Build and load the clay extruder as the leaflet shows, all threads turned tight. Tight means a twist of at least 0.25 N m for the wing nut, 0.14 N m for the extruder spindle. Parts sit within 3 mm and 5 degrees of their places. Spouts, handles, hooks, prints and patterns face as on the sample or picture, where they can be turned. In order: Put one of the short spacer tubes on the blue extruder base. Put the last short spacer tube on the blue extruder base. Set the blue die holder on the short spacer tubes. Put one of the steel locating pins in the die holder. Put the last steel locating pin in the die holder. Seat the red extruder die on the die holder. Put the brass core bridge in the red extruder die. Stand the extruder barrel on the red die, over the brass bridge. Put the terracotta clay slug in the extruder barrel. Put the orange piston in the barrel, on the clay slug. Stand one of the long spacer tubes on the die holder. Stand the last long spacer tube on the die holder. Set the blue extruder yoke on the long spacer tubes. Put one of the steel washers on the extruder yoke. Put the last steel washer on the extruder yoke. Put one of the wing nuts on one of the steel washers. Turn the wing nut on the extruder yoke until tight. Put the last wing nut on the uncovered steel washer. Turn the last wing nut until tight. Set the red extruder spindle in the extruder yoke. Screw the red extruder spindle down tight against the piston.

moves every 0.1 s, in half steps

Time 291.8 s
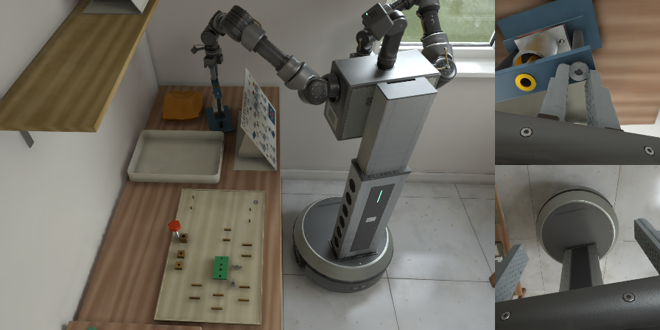C548 R628770638500600500598500520110e680671652 L455761630500600500531500595018e486667577

L500508500
L500506500
hold
hold
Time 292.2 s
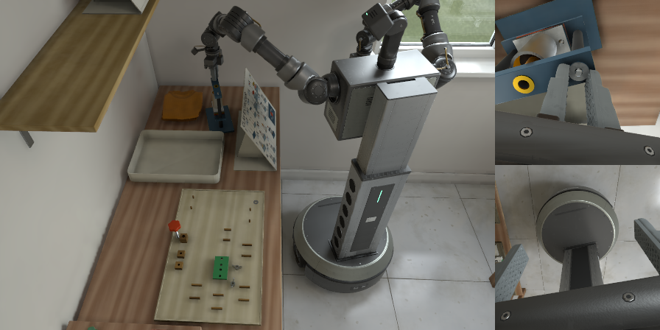C548 R628770638500600500598500520110e680671652 L455762631500600500531500595018e485668577

hold
L500504500
L500506500
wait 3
L500500500500500500510
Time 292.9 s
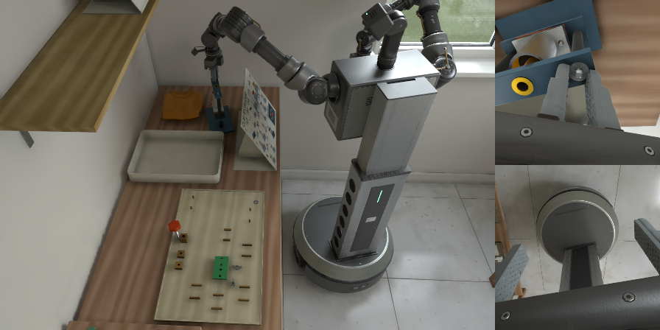C548 R628770638500600500598500520110e680671652 L455763631500600500531500595018e485668577

hold
hold
hold
hold
hold
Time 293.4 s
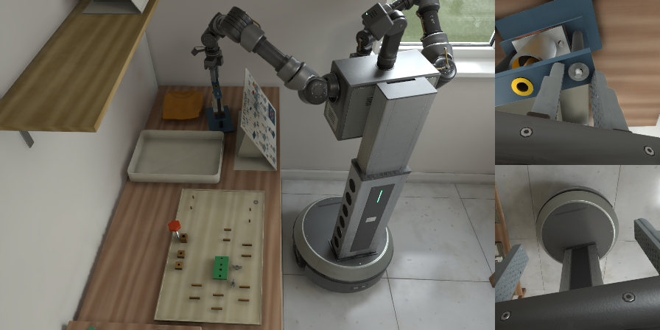C548 R628770638500600500598500520110e680671652 L455763631500600500531500595028e485668578

L500484498500500500504
L496466496
L488442483
L478430462
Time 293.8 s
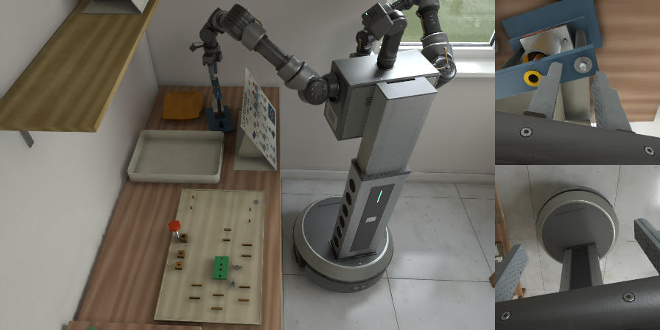C548 R628770638500600500598500520110e680671652 L453755628500600500531500595032e487665576

L464440430
L457464405500502500500
L460490388
L467508384
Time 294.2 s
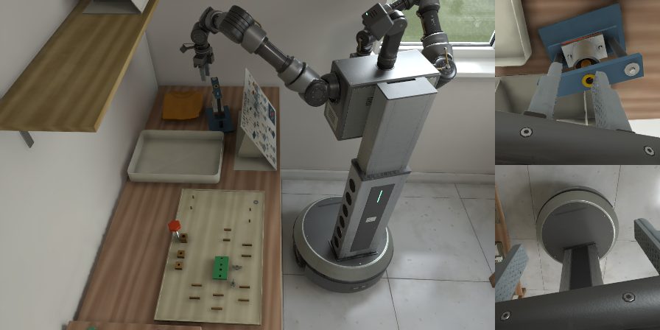C548 R628770638500600500598500520110e681671652 L446749613500600501532499595032e486660562

L479520381
L489528382
L501532384
L507536386
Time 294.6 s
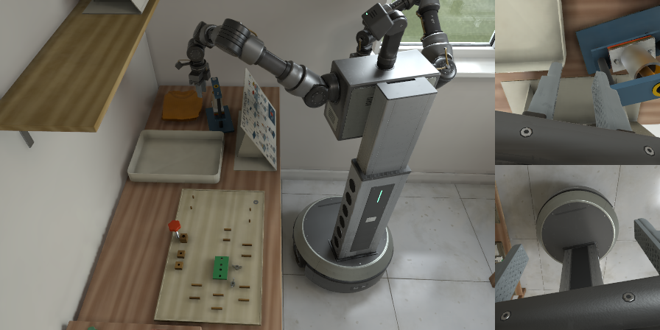C548 R628770638500600500598500520110e681671652 L443754589500600501532499595032e483662542

L515538387498502502500
L519542387
L527542388
L530544392
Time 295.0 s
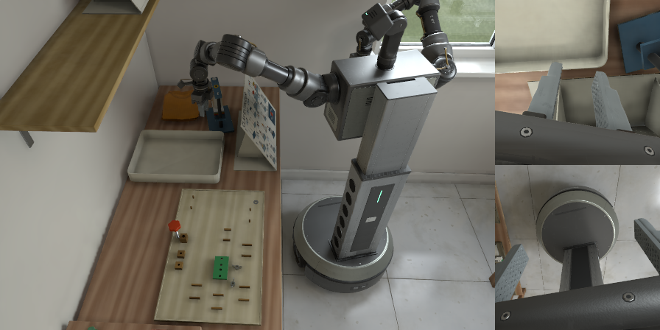C548 R628770638500600500598500520110e681671652 L448763564500600500533500594032e484664522

L536544393
L540546395
L546546396
L550546398500502500500
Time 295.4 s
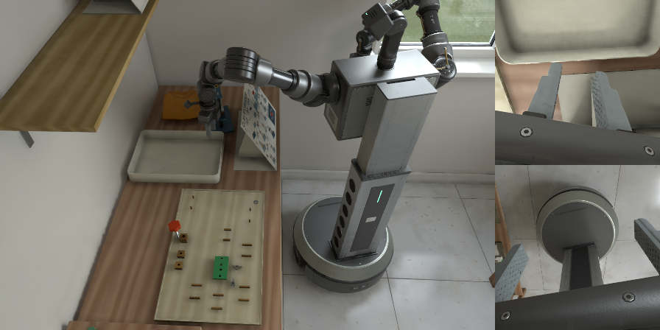C548 R628770638500600500598500520110e681671652 L456773543500600500533500594032e490666506

L552546400
L553546403
L557546403
L561546405
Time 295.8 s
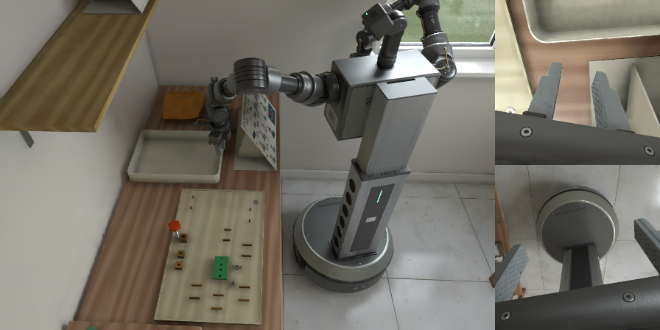C548 R628770638500600500598500520110e681671652 L467782523499600501534500594032e498668493

L565546408
L567548410
L569548412
L570550414500502498500e538514457
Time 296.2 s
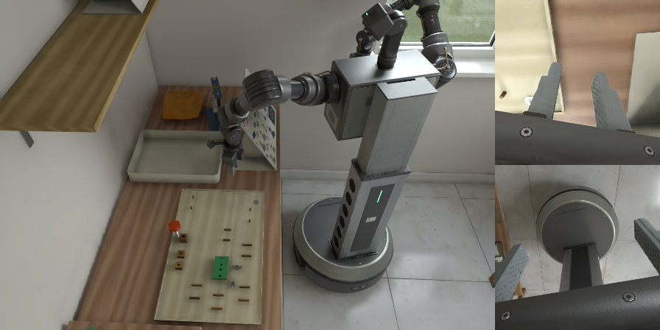C548 R628770638500600500598500520110e681671652 L481792506500600501534499594032e507672481

L572550416e524502480
L574550421e511496495
L576552423498500500500e500504498
L571550430e490514497
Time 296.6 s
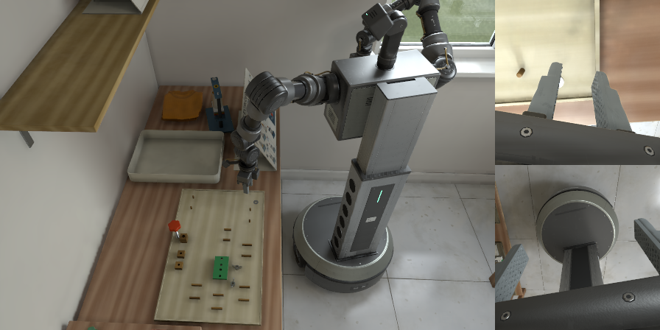C548 R628770638500600500598500520110e681671652 L493802492500600501535499594032e510673478

L553542449e484520496
L533534467e489522493
L515520485
hold
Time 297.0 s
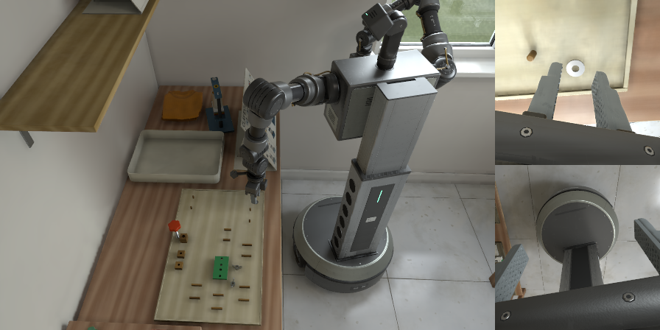C548 R628770638500600500598500520110e681671652 L501809484500600500535500594032e508677477

hold
hold
hold
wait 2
L498500500
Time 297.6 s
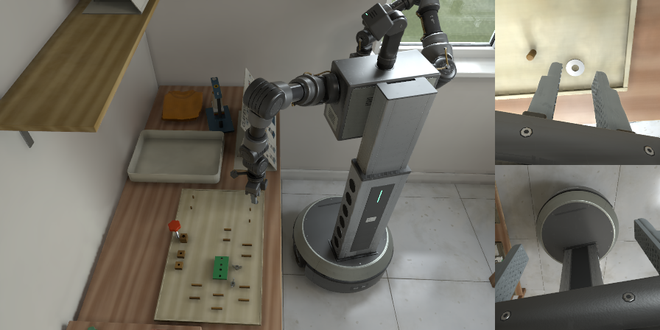C548 R628770638500600500598500520110e681671652 L501809484500600500535500594032e508677477

hold
hold
hold
L502512498
L504524496
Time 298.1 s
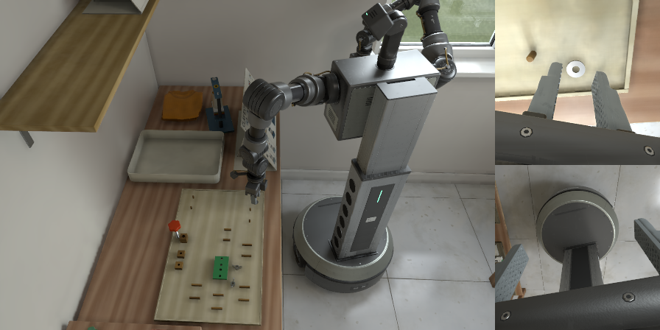C548 R628770638500600500598500520110e681671652 L501810484500600500535500594032e508677477

L502528498
L500522498
L500512500
hold
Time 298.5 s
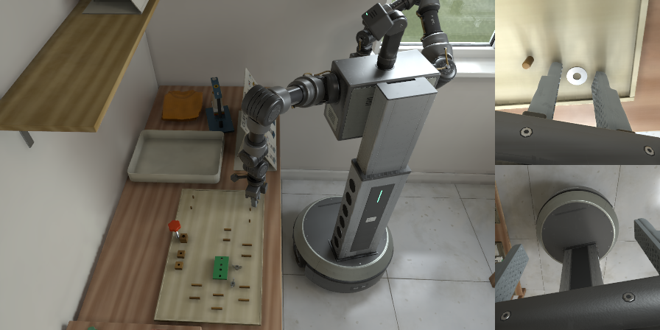C548 R628770638500600500598500520110e681671652 L501813484500600500535500594032e507681475

hold
L500502500500500500500
hold
hold
L500502500500500500497
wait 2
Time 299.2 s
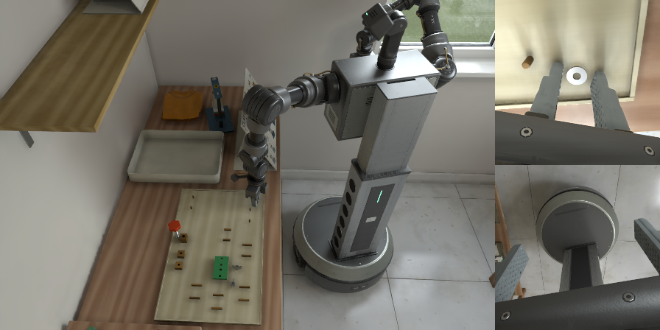C548 R628770638500600500598500520110e681671652 L501813484500600500535500594029e506681475

L500502500500500500497
hold
L500502500500500500497
hold
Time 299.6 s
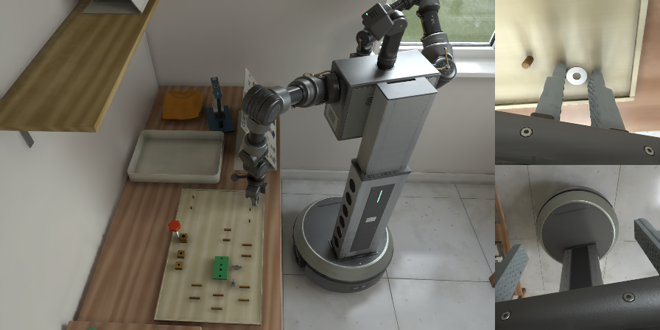C548 R628770638500600500598500520110e681671652 L501813484500600500535500594024e506681475

L500502500500500500497
hold
L500502500500500500497
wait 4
L498488500
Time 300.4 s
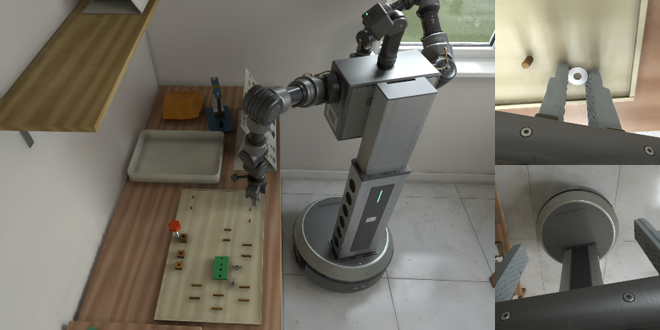C548 R628770638500600500598500520110e681671652 L501813484500600500535500594020e506681475

L494472503
L477452514
L457440528e478440558
L440434542e462436581
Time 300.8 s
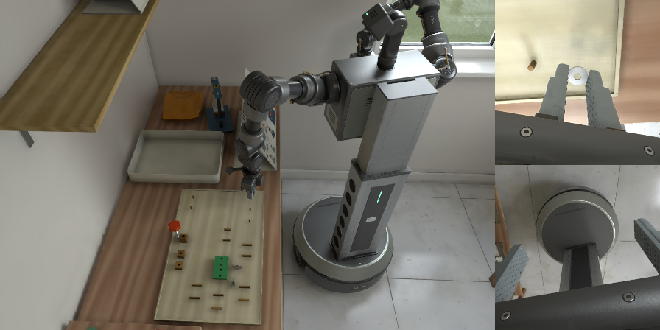C548 R628770638500600500598500520110e680671652 L497805486500600500535500594020e505673481

L427436553e464440585
L420442561e475450574
L422446565e484458567
L423448569
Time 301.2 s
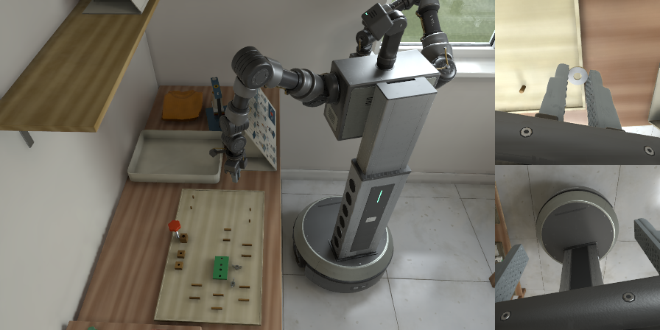C548 R628770638500600500598500520110e680671652 L480792499500600500535500594020e499662497

L425448571
L427450575502498502500
L430452578
L434454582
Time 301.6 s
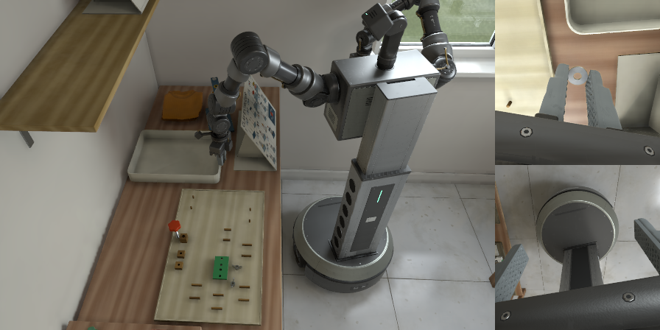C548 R628770638500600500598500520110e680671652 L465782515500600500534500594020e497657509

L438454586500500500500e490488541
L445456589
L449454596
L455456598
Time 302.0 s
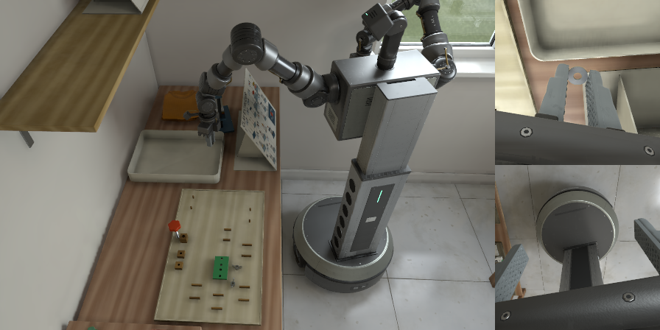C548 R628770638500600500598500520110e680671652 L454773533500600500534500594020e495654518

L460458601
L468458603502498500500
L476460606
L488462607e491496547
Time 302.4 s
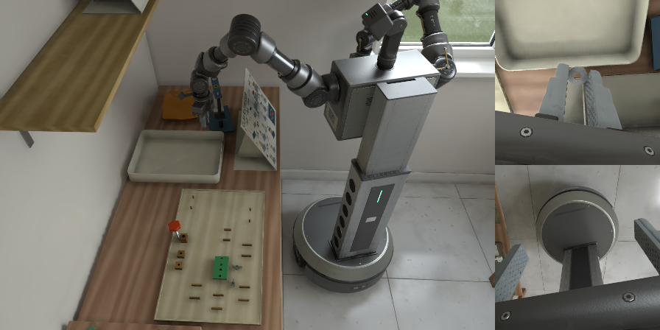C548 R628770638500600500598500520110e680671652 L448765554500600500533500594020e493652529

L496464608500500500500e485508529
L506466609e480516516
L516468610e482514524
L528472609e483512535
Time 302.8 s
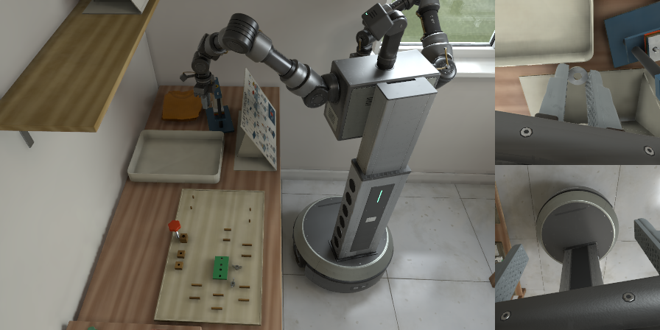C548 R628770638500600500598500520110e680671652 L450758576500600500533500594020e490654535

L538478606e488506545
L546486603e488510545
L551494593500498500500e486512543
L542506566
